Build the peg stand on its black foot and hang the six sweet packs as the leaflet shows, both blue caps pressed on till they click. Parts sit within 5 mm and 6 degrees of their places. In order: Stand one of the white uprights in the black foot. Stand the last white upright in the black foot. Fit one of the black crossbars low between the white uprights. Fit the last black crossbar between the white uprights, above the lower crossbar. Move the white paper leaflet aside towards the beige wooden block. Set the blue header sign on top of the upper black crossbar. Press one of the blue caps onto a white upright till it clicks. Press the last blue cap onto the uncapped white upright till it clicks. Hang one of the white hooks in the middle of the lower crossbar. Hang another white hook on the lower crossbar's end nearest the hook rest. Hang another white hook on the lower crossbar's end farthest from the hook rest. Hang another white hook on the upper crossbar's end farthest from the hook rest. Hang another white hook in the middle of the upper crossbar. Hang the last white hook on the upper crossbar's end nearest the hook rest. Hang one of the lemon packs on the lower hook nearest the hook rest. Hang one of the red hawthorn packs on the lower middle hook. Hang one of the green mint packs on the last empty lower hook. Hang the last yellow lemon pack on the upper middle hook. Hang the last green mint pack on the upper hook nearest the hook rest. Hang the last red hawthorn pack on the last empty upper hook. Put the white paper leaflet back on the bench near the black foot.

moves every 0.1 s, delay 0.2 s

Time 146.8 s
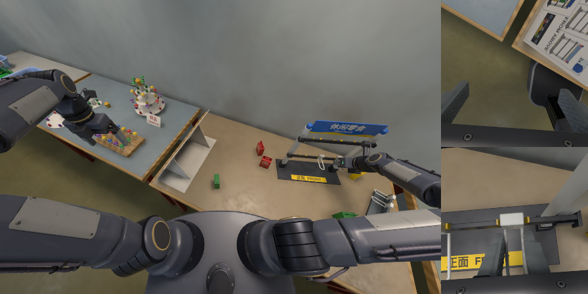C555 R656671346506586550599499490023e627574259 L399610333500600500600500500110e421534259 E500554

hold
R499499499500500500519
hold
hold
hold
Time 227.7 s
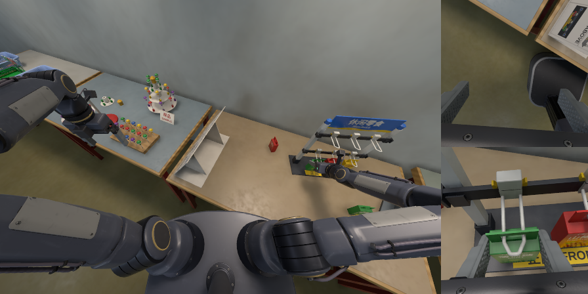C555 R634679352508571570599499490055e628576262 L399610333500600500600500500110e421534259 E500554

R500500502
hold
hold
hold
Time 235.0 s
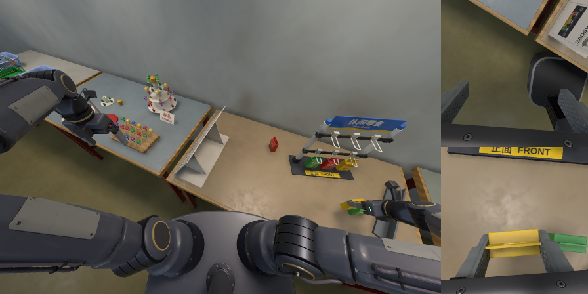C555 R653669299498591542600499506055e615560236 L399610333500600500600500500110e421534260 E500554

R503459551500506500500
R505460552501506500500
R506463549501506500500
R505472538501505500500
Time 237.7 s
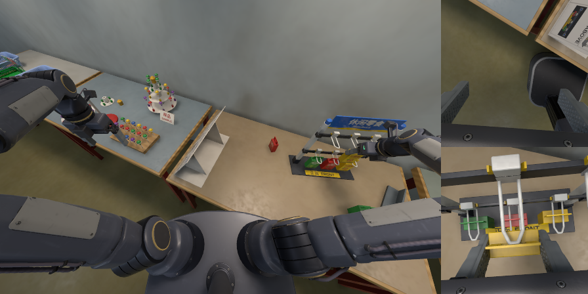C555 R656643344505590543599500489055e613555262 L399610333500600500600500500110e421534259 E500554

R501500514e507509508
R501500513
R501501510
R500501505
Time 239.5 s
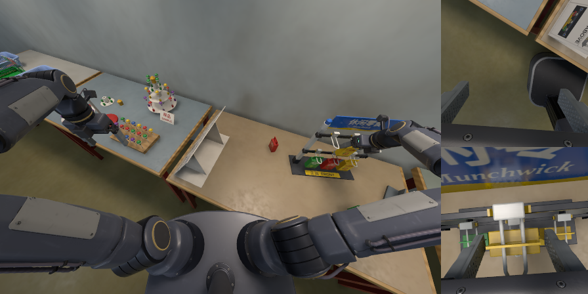C555 R657644353505591542599500489072e616560268 L399610333500600500600500500110e421534259 E500554

R498483492
R498473487
R499470481
R500478475
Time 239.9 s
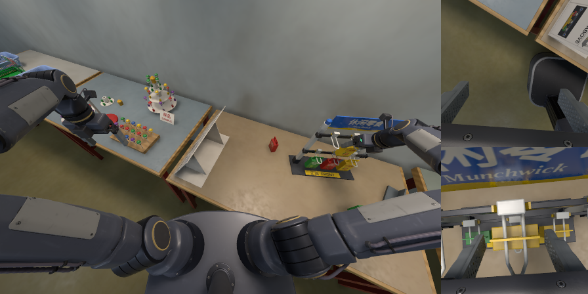C555 R657641352505591542599500489072e615558266 L399610333500600500600500500110e421534259 E500554

R502494465501499500512
R504515454
R508530446500500500500
R511536445
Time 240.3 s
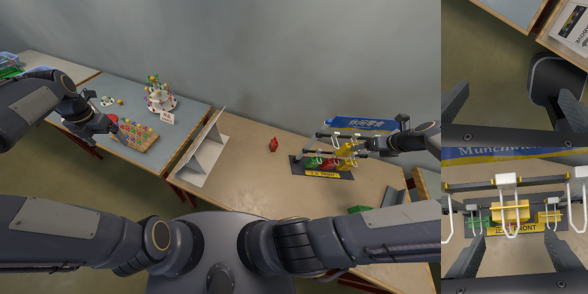C555 R657633342505590542599499490072e610551260 L399610333500600500600500500110e421534259 E500554

R514537446e509510475
R517537447
R519537447
R520536450
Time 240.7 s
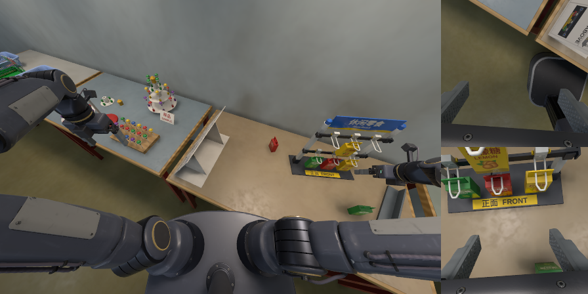C555 R662649318505590542599499490084e610552250 L399610333500600500600500500110e421534259 E500554

R521536450
R522535450
R519531456501500500500
R514523467
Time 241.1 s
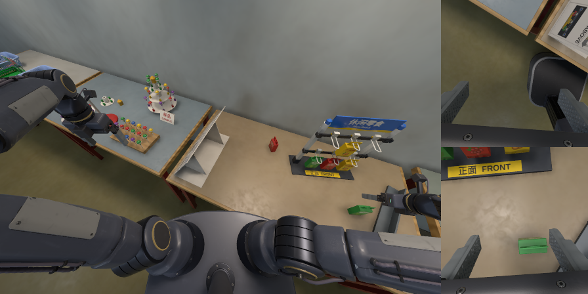C555 R671664297505590542599500490084e616561240 L399610333500600500600500500110e421534260 E500554

R508512482
R503505492
hold
hold
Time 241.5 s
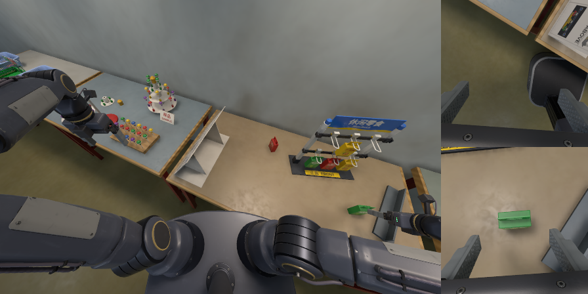C555 R676673285505590543599500490084e620569232 L399610333500600500600500500110e421534260 E500554

hold
hold
hold
R499499501
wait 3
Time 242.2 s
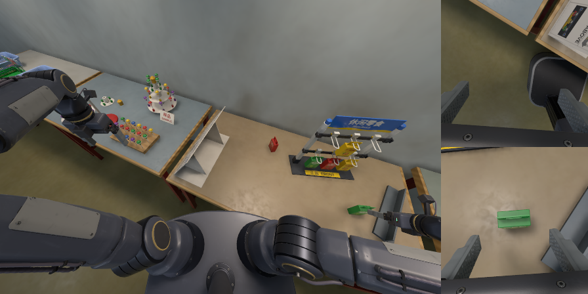C555 R676673286505590543599500490084e621570232 L399610333500600500600500500110e421534260 E500554

R500504501499501500500
R500510504499501500497
R499517508499500500500
R500522510
R501524511
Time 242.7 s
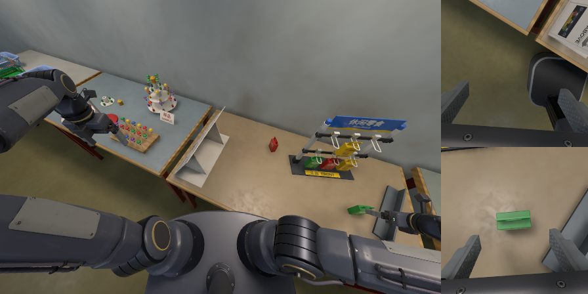C555 R676676287505591542599500489084e622571233 L399610333500600500600500500110e421534260 E500554

R501525510
R500524511500501500497
R500521509
R500514507500500499497
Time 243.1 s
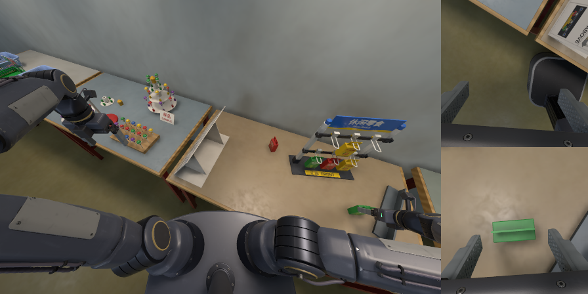C555 R677686291505591542599500489078e626578236 L399610333500600500600500500110e421534260 E500554

R500509504
R500504501500500500497
hold
R499499500500500500497
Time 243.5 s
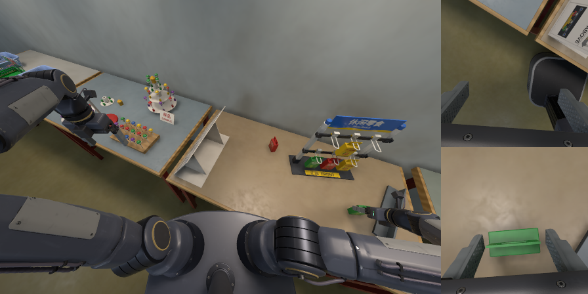C555 R677692294505591542599499489072e629583238 L399610333500600500600500500110e421534260 E500554

hold
R499498499500500500497
hold
R499499499500500500497
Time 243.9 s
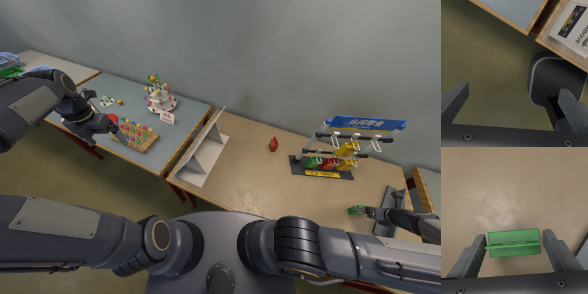C555 R677692294505591542599500489066e629583238 L399610333500600500600500500110e421534260 E500554

hold
R500499500500500500497
hold
R499499500500500499497
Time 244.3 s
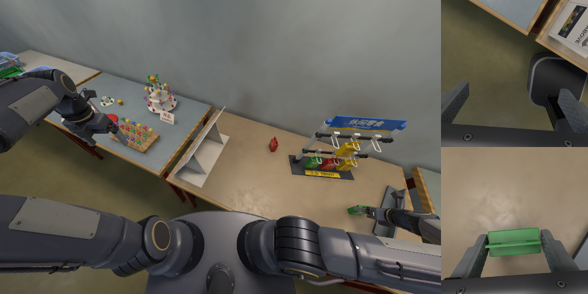C555 R677692294505591542599500489063e629583238 L399610333500600500600500500110e421534260 E500554

hold
R499499499500500500497
hold
R500499500500500500497
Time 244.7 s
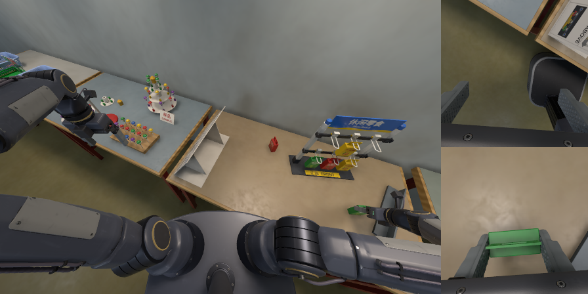C555 R677692294506591541599499489056e629583238 L399610333500600500600500500110e421534260 E500554

hold
hold
R499499499
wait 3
R499496500
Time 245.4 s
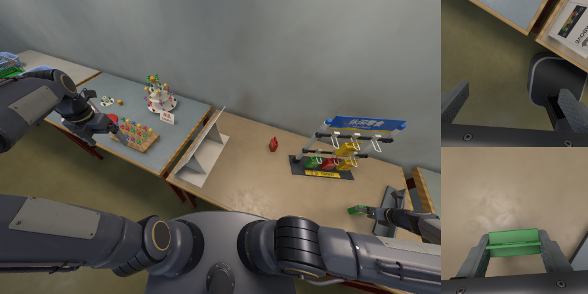C555 R677692294505591541599499489055e629583238 L399610333500600500600500500110e421534260 E500554

R499492500
R499484500
R500477502
R500469510
R500463520
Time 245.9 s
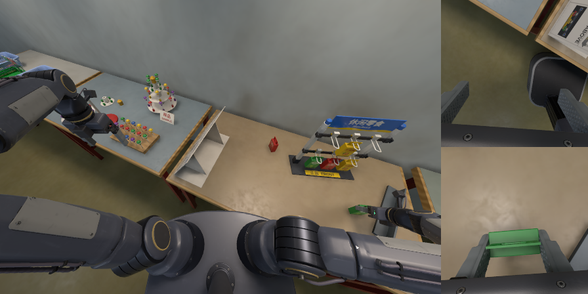C555 R677689294505591541599499489055e628581238 L399610333500600500600500500110e421534260 E500554

R500459531
R500457537501500500500
R500456541
R500457540
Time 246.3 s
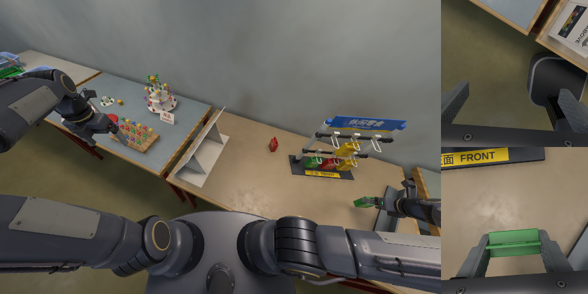C555 R677675302505591541599499489055e625572243 L399610333500600500600500500110e421534260 E500554

R500455541
R500455540e494490519
R500459537
R501463533501499500500
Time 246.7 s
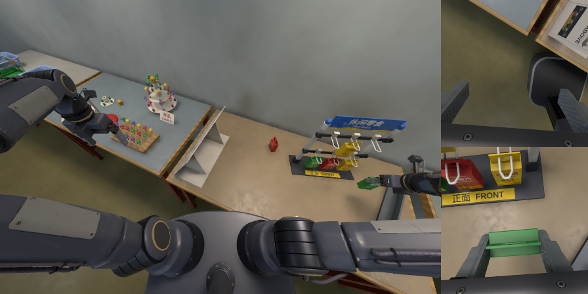C555 R677657319505591542599499489055e621564253 L399610333500600500600500500110e421534260 E500554

R500472525
R500483515
R499492507
hold
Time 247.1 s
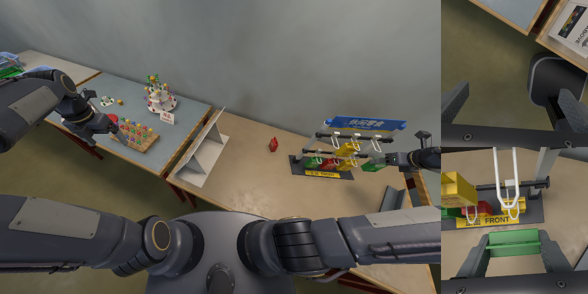C555 R678642333505590543599500490055e620563259 L399610333500600500600500500110e421534259 E500554

R499499499
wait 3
R499499498
hold
R500499498
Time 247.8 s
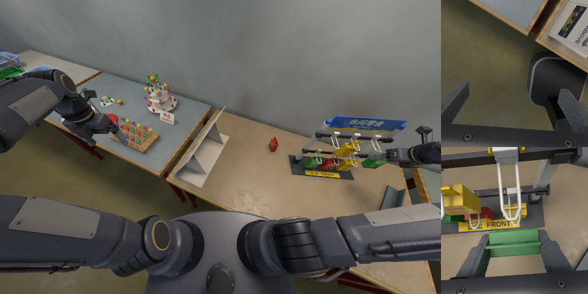C555 R678640335505590543599499490055e619563260 L399610333500600500600500500110e421534259 E500554

hold
hold
hold
R499500500
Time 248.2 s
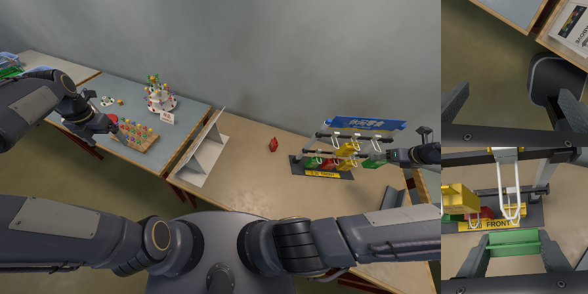C555 R678641335505590543599499490055e619563260 L399610333500600500600500500110e421534259 E500554

R499501503
R499504507499500499500
R500506510
R500506512
R500503512500501500500
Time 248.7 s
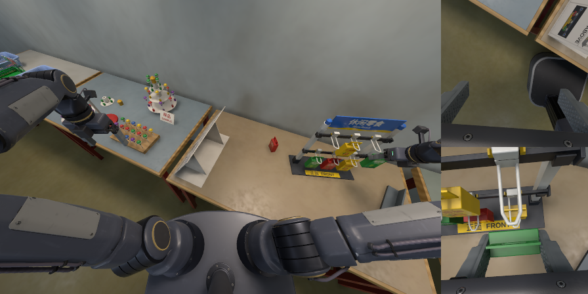C555 R678642336505590542599499490055e620563261 L399610333500600500600500500110e421534260 E500554

R500501512
R501500512
R501499513
R501500513
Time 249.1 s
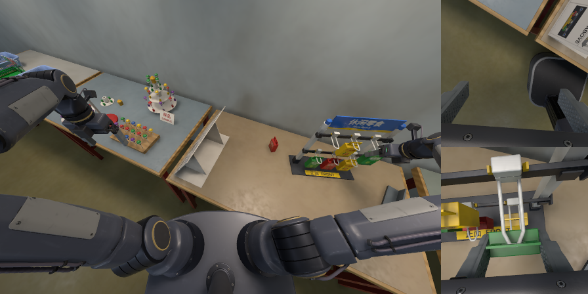C555 R678644342506591542599499489055e621566265 L399610333500600500600500500110e421534259 E500554

R501499514
R501499513
R500499510
R500500505
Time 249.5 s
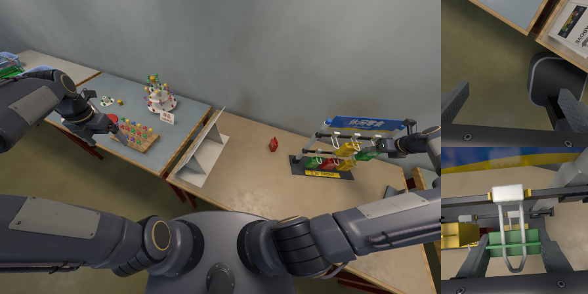C555 R679644348506591542599499489055e622569270 L399610333500600500600500500110e421534259 E500554

hold
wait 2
R499499499500500500517
hold
hold
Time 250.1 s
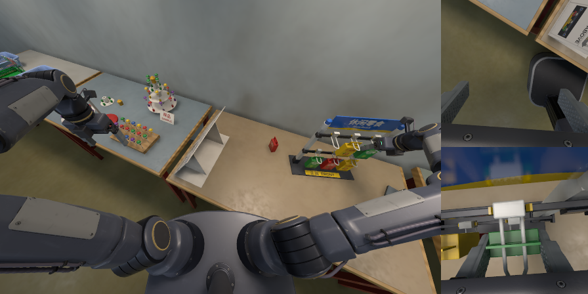C555 R679645351506591542599499489055e623571272 L399610333500600500600500500110e421534259 E500554

hold
hold
hold
R499496498
R499492496
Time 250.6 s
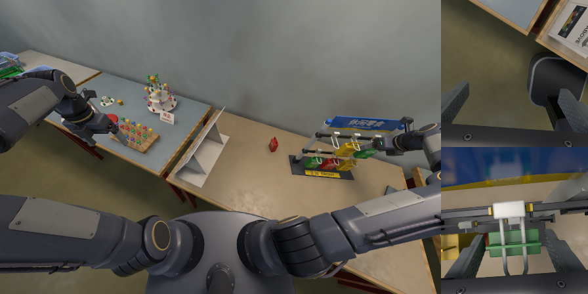C555 R679645351506591542599499489072e623571272 L399610333500600500600500500110e421534259 E500554

R498484492
R498474488
R494466487
R487464490
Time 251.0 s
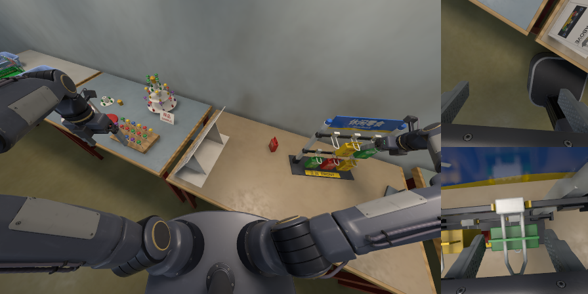C555 R679642349506591542599499489072e622569271 L399610333500600500600500500110e421534259 E500554

R475465497500500500512
R462465505
R452466510500502500500
R447468511499506501500
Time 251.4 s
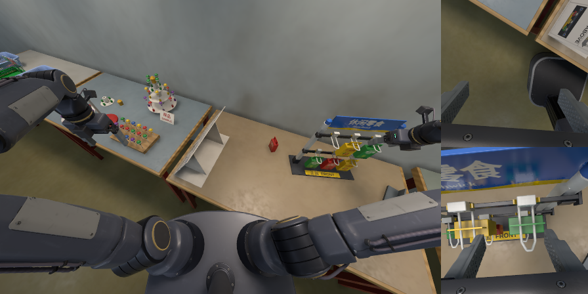C555 R674628346506591542599499489072e616560267 L399610333500600500600500500110e421534259 E500554

R444471511499511501500
R443473510499516501500
R443476508498521501500
R442478506498526501500
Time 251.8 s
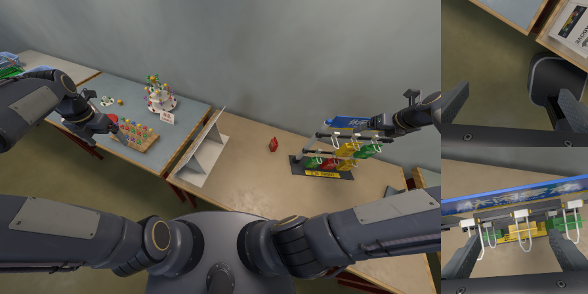C555 R650614351510591540597499478084e603546265 L399610333500600500600500500110e421534259 E500554

R444484505498529501500
R446489505498531501500
R450497508498530501500e500501510
R455506511499528500500
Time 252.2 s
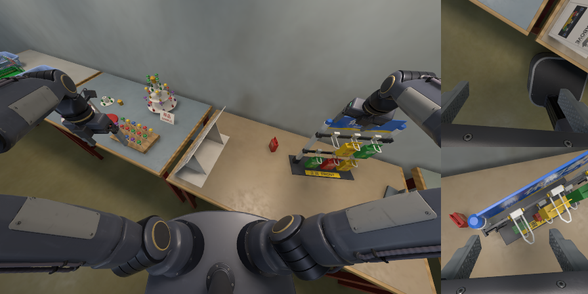C555 R627606354523592531583499444084e590538263 L399610333500600500600500500110e421534259 E500554

R460517515499524500500
R464526518500520500500
R470536521501517500500
R476543523501514499500
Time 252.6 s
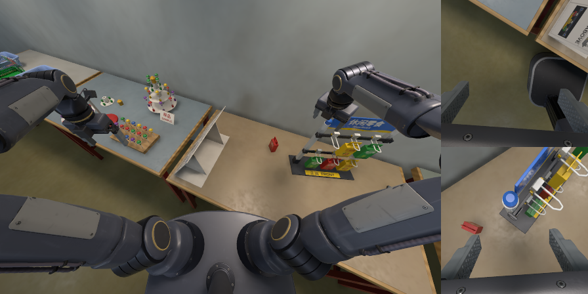C555 R610609359532593521560497420084e591540270 L399610333500600500600500500110e421534259 E500554

R479549525501512499500
R480551527501510499500
R481552527502509499500e499530548
R481553527502509499500e496534548
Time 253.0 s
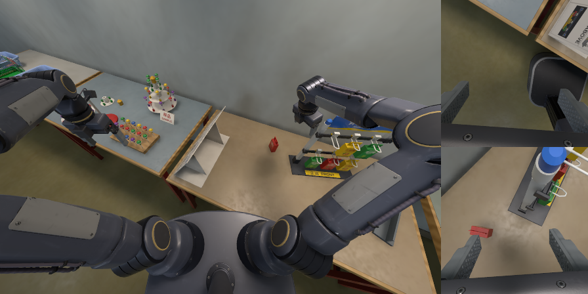C555 R599626369536592514541497409084e593547288 L399610333500600500600500500110e421534259 E500554

R480554527502510499500e491536548
R480553527501510498500e485538547
R480552527501510498500e482541544
R482549525501509499500
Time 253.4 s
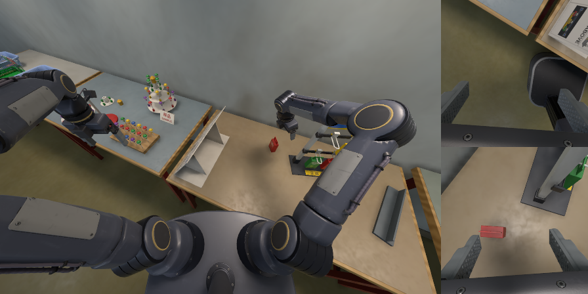C555 R591648380539591510528498404084e591560308 L399610332500600500600500500110e421534259 E500554

R485540520502507499500
R489529514502505499500
R495515508
R498505503
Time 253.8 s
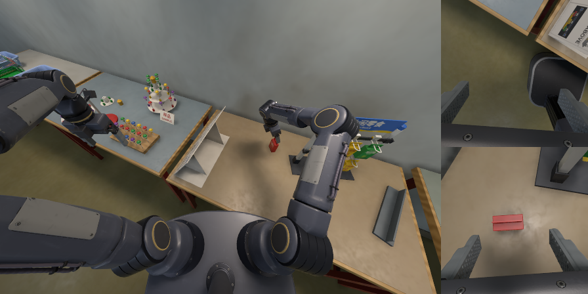C555 R583670391543590505514499401084e583577324 L399610332500600500600500500110e421534259 E500554

R500500500500500500500
hold
hold
R503504500500500501500
R505510501501500501497
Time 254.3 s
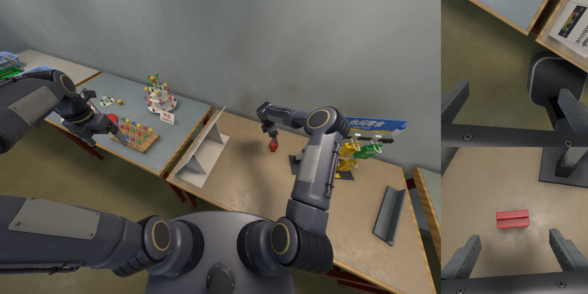C555 R582673393543590505513499401084e581581327 L399610332500600500600500500110e421534259 E500554

R508518501501500501500
R510522501
R512525502500500501500
R512525501500500501497
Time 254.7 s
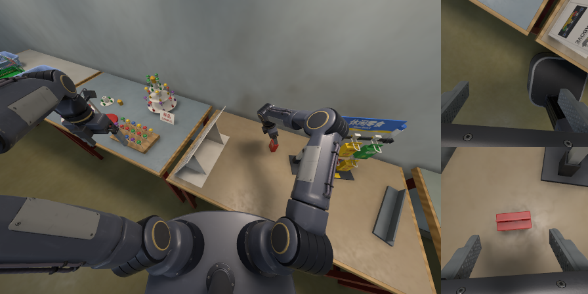C555 R584677394542590505513500401084e582583327 L399610332500600500600500500110e421534259 E500554

R511524501e506520504
R510521500500499500497
R508516500
R504509500501500500497
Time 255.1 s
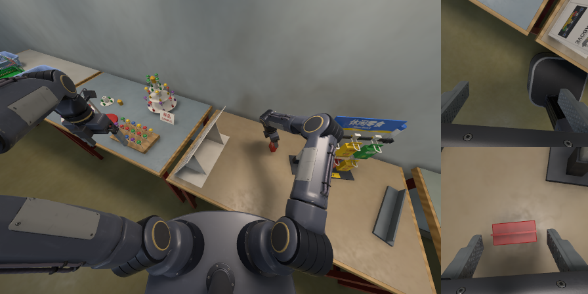C555 R589687394541591505513500401078e583590329 L399610332500600500600500500110e421534259 E500554

hold
R501500499500500500497
hold
R500499499500500500497
